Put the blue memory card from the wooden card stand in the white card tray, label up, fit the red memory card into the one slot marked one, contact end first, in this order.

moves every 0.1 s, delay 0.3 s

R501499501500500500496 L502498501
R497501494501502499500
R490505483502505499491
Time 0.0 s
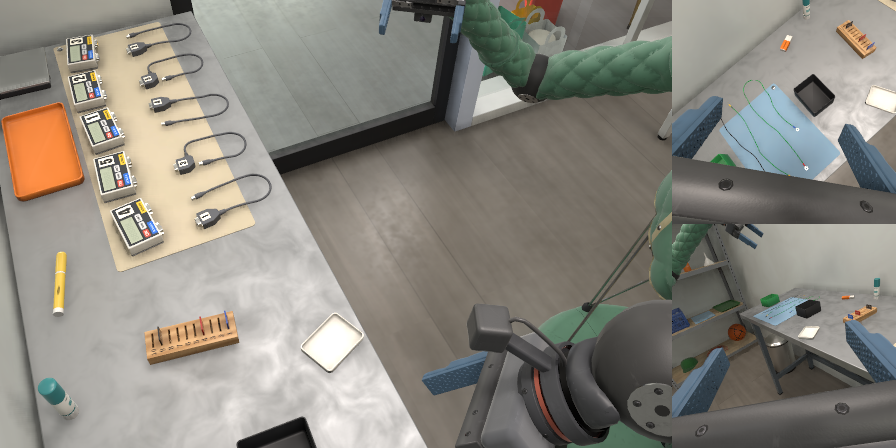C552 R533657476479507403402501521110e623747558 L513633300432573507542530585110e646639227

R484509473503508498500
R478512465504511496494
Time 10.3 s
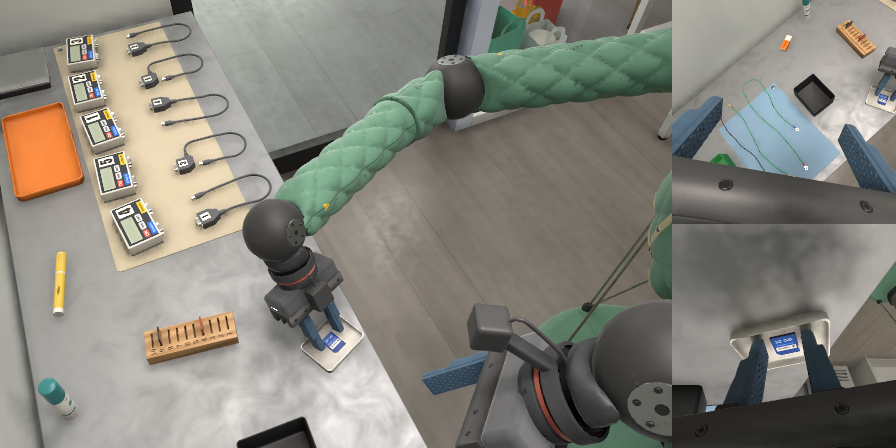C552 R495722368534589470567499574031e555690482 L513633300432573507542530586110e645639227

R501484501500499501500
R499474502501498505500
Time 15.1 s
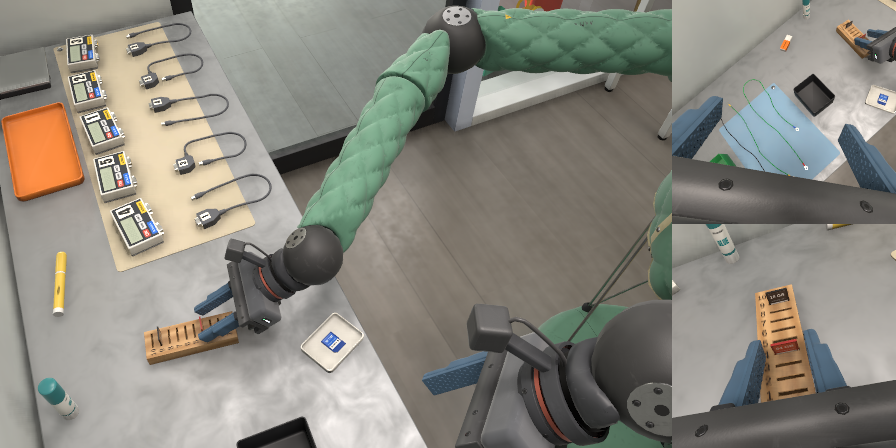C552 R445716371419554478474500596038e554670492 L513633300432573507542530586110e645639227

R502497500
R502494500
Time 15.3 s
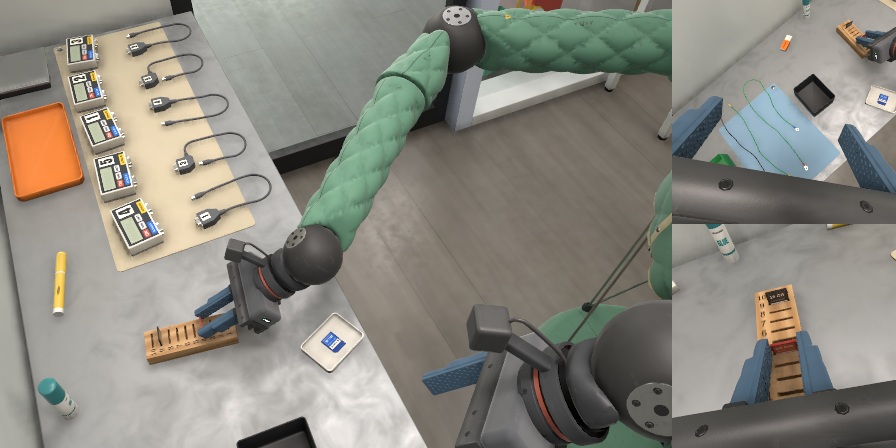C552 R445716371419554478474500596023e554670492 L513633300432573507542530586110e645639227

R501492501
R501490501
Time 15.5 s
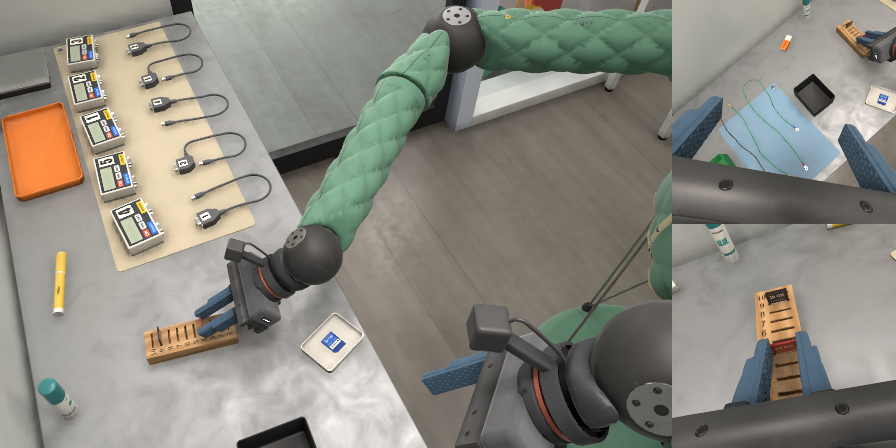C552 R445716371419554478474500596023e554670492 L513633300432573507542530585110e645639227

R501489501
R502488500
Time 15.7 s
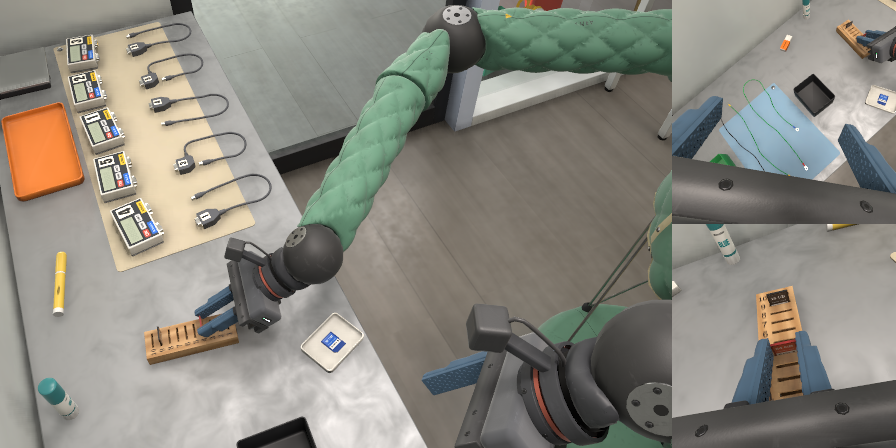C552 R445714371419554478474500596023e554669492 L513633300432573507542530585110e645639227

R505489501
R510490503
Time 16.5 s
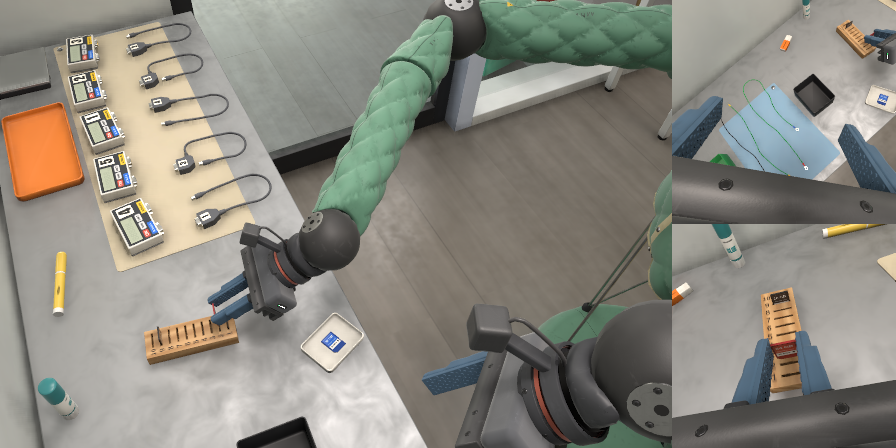C552 R453709373419554478474500596023e555667498 L513633300432573507542530585110e645639227

hold
hold
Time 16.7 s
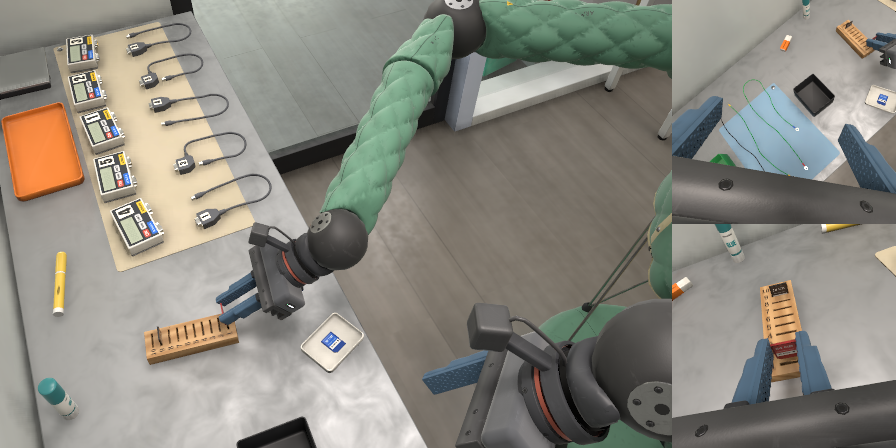C552 R454710373419554478474500596023e555668499 L513633300432573507542530585110e645639227

R502498501
hold
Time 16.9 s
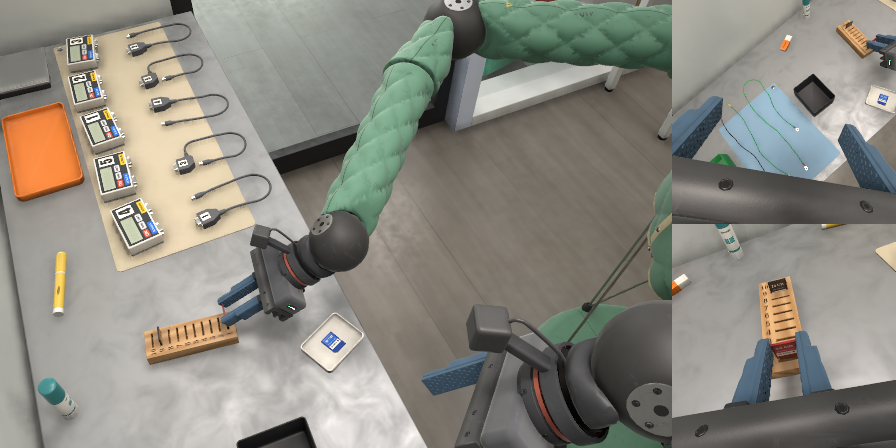C552 R455711373419554478474500596023e555668499 L513633300432573507542530586110e645639227

hold
R501501501e499501494
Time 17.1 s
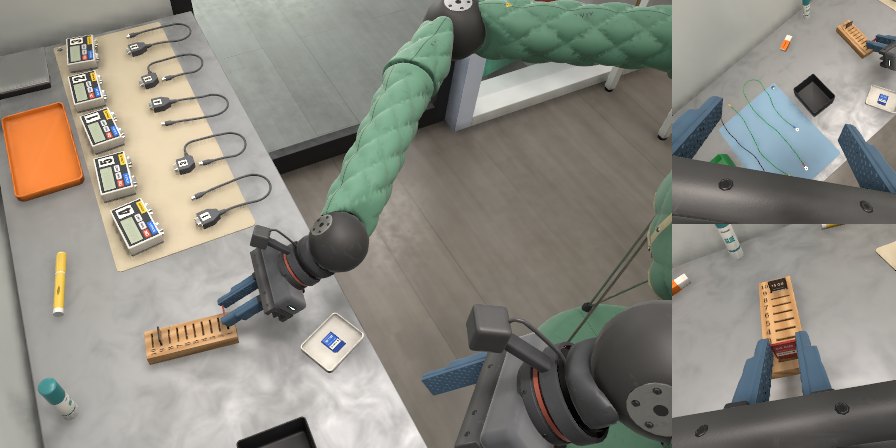C552 R455711373419554478474500596023e555668499 L513633300432573507542530585110e645639227

R501502501
R501503501
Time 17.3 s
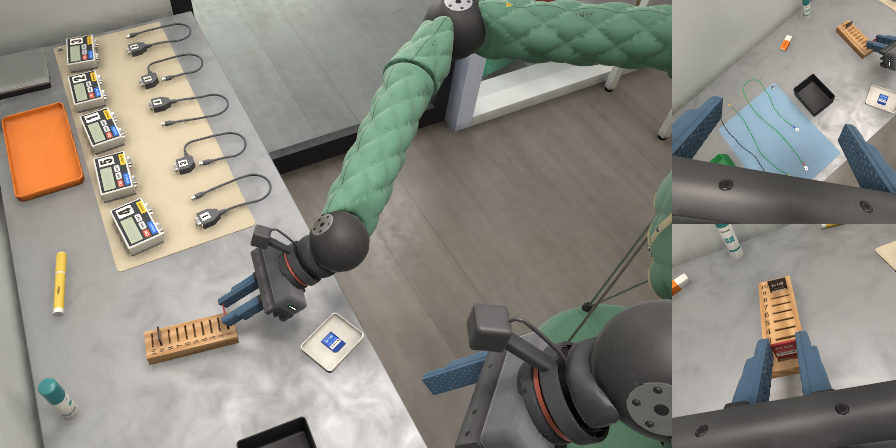C552 R455711373419554478474500596023e555668499 L513633300432573507542530585110e645639227

R501504501
R501504500
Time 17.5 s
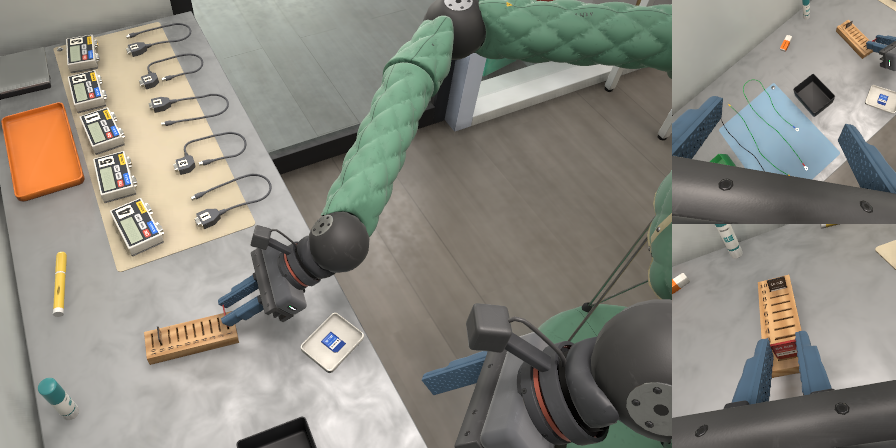C552 R455712374419554478474500596023e555668499 L513633300432573507542530586110e645639227

R502504500
R502504501
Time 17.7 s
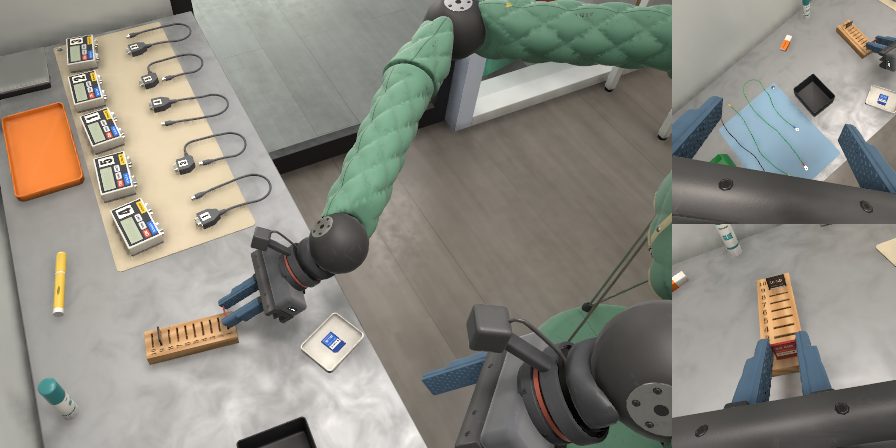C552 R455713374419554478474500596023e555669499 L513633300432573507542530585110e645639227

R501503501
R501502501
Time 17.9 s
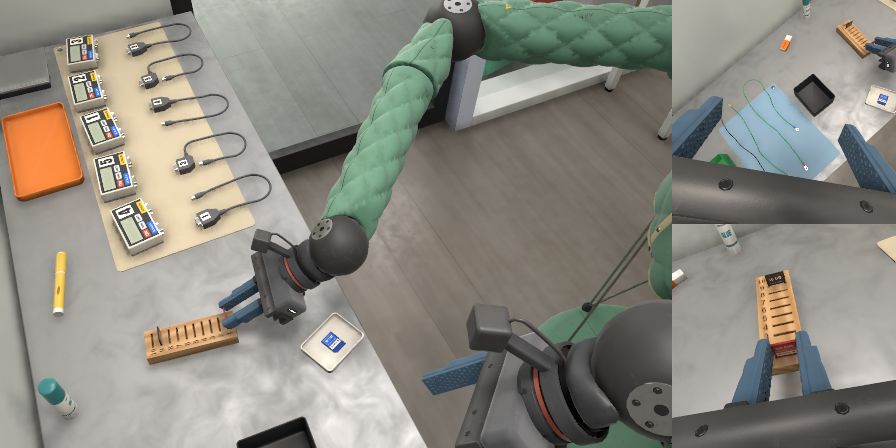C552 R455714373419554478474500596023e555669499 L513633300432573507542530585110e645639227

hold
hold
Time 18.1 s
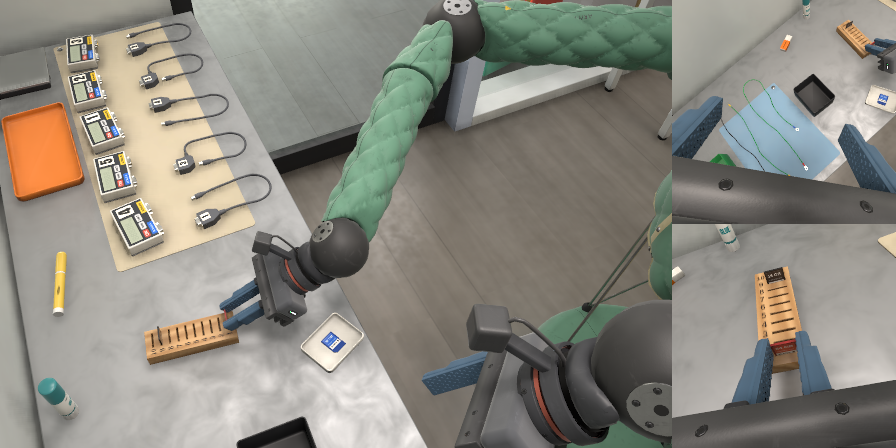C552 R455716374419554478474500596023e555670499 L513633300432573507542530585110e645639227

R501500500500500500513
hold
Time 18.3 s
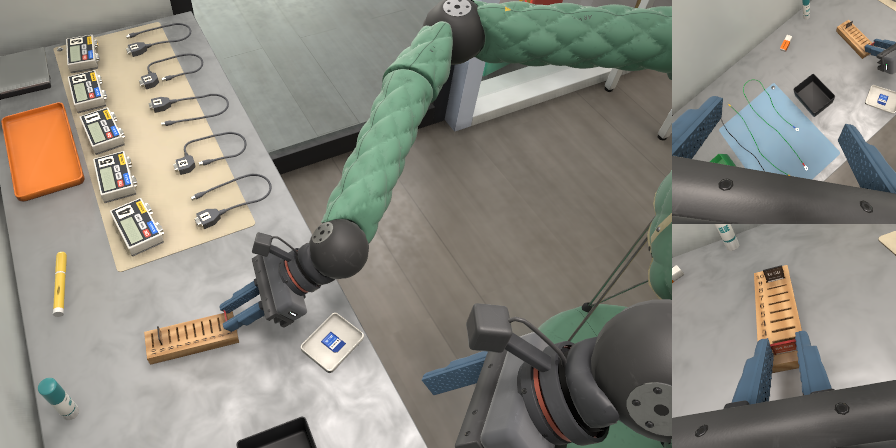C552 R455716374419554478474500596023e555671499 L513633300432573507542530585110e645639227

hold
R501497501
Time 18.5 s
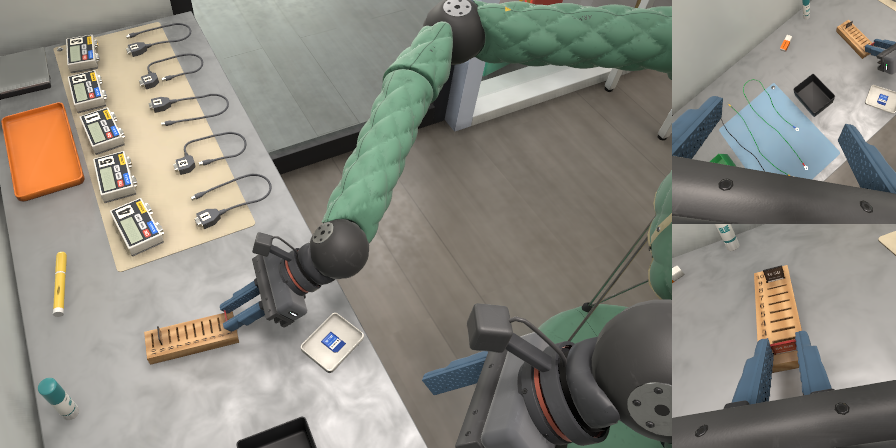C552 R455716374419554478474500596030e555671499 L513633300432573507542530585110e645639227

R502493501
R502485501
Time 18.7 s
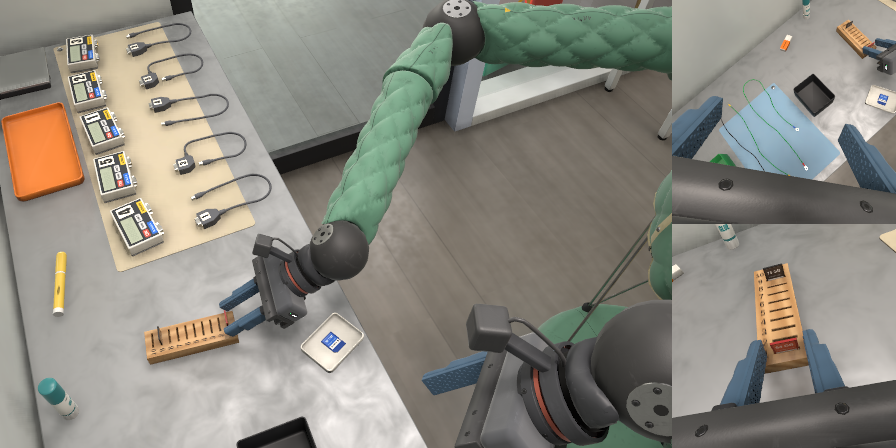C552 R455716373419554478474500596036e555671498 L513633300432573507542530585110e645639227

R502477501500500500507
R504471502e499485497
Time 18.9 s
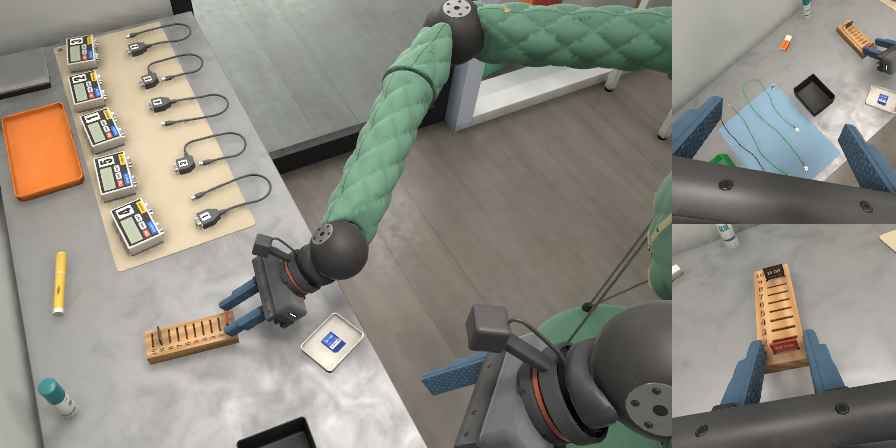C552 R455716373419554478474500596036e555670499 L513633300432573507542530585110e645639227

R510468503500500500534e500482501 Le496500500
R516466505e501481505
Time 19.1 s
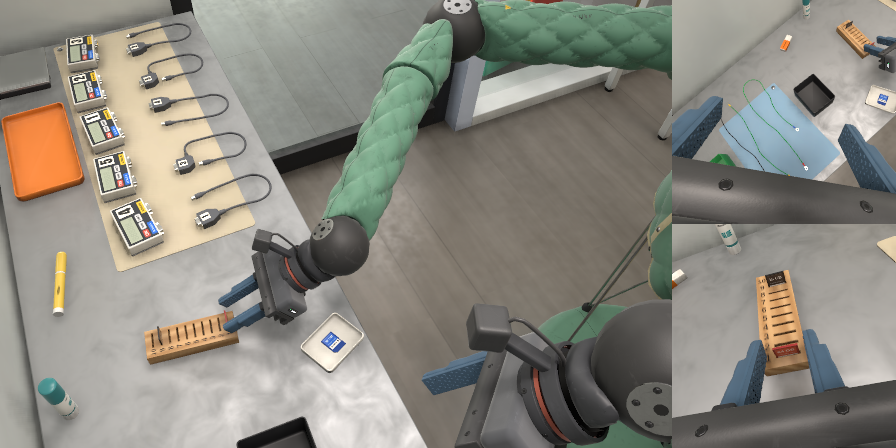C552 R455711374419554478474500596036e555668499 L513633300432573507542530585110e646639227

R520470506499500500532e501486506
R519470506
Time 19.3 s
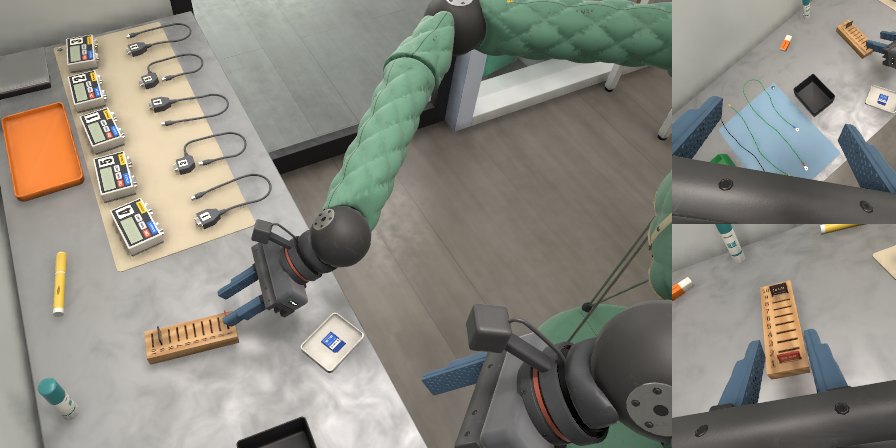C552 R456704374419554478474500596060e555663501 L513633300432573507542530585110e646638227

R518475506500500500520
R516479504
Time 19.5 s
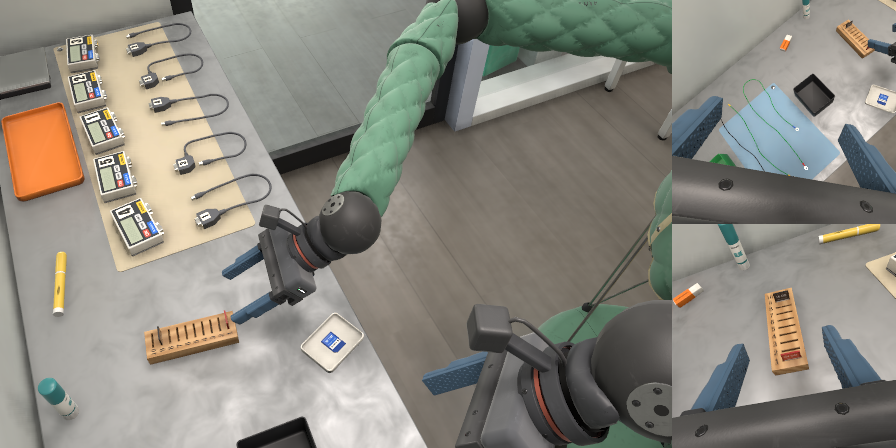C552 R460698375419554478474500596090e556660503 L513633300432573507542530586110e646639227

R512483503
hold
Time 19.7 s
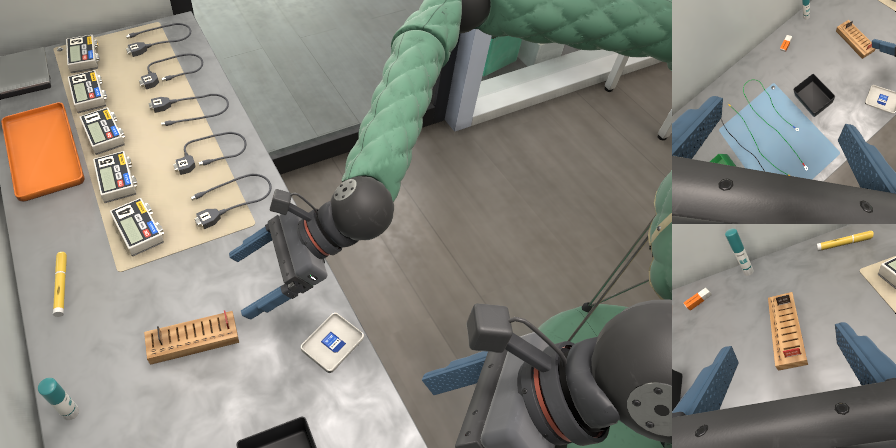C552 R464693376419554478474500596110e557657506 L513633300432573507542530585110e646638227

hold
hold
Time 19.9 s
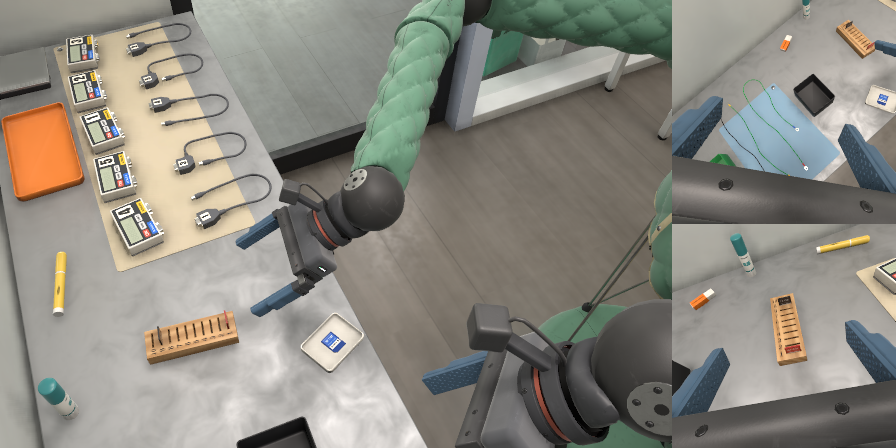C552 R467690377419554478474500596110e557655507 L513633300432573507542530585110e646638227

hold
hold
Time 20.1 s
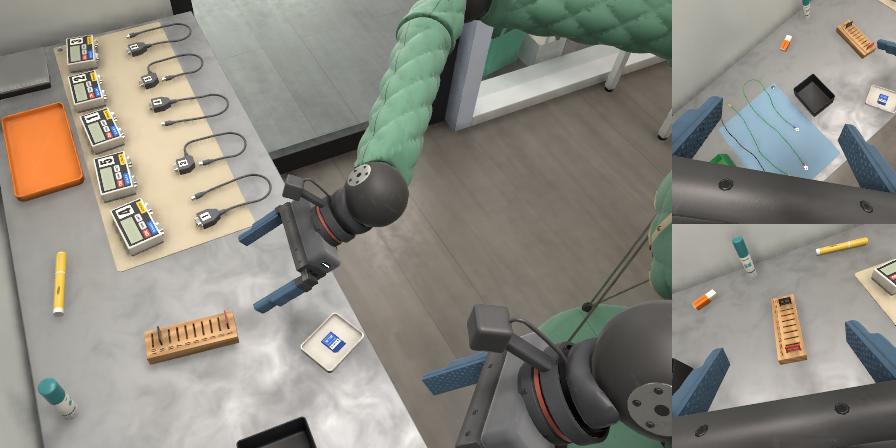C552 R467689377419554478474500596110e557655507 L513633300432573507542530586110e646638227

hold
hold
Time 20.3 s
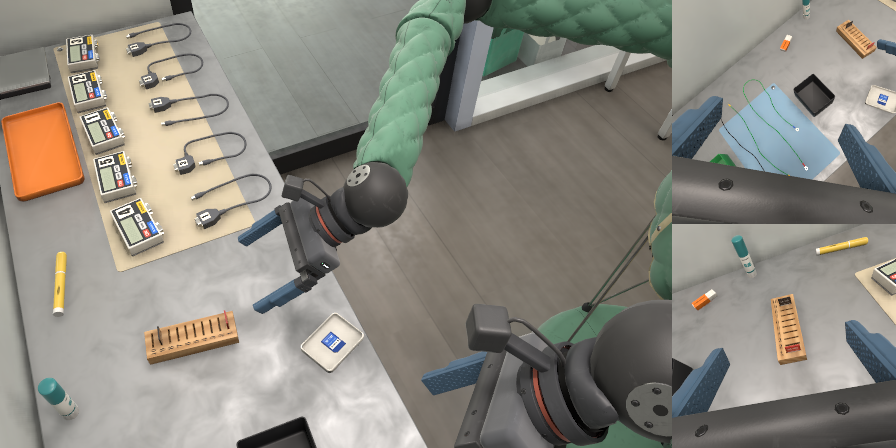C552 R467689377419554478474500596110e557655507 L513633300432573507542530585110e646638227

hold
hold
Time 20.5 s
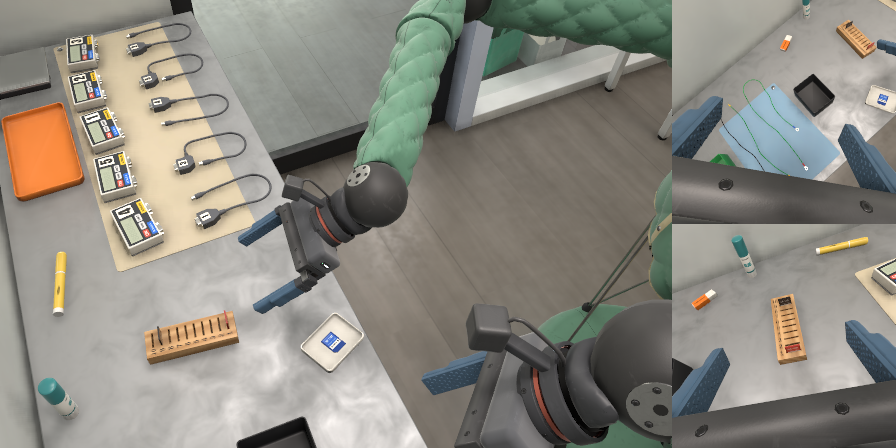C552 R467689377419554478474500596110e557655507 L513633300432573507542530585110e646638227

hold
hold
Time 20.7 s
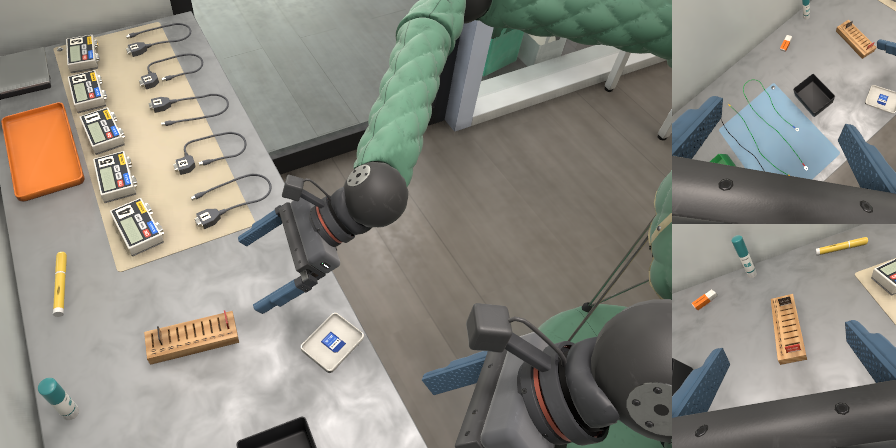C552 R467689377419554478474500596110e557655507 L513633300432573507542530585110e646638227

hold
hold
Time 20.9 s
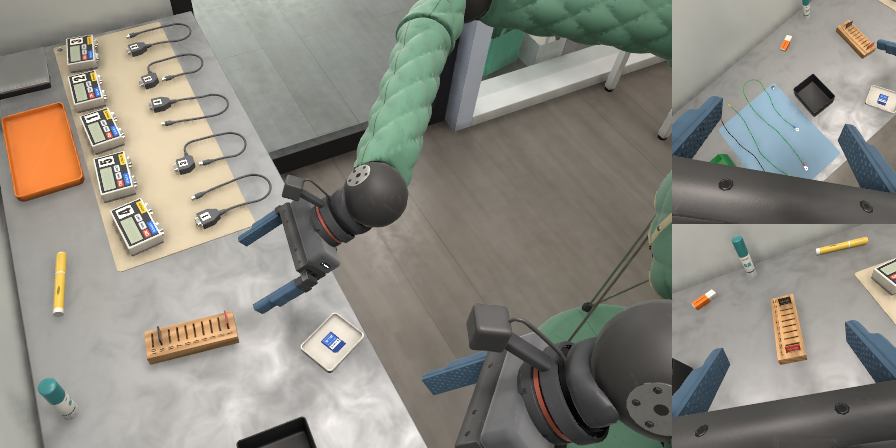C552 R467689377419554478474500596110e557655507 L513633300432573507542530585110e646638227

done
